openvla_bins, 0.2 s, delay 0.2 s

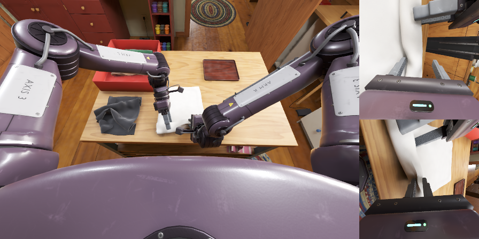R 54 17 621, -20 -20 96, 1 -98 -20, 17. L -50 19 615, 20 92 34, 0 34 -94, 71. Base. Head 0 63. Camera 603, 0 -46 -89

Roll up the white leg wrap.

129 129 129 101 127 127 40 127 126 125 156 128 128 220 128 128 128 128 128
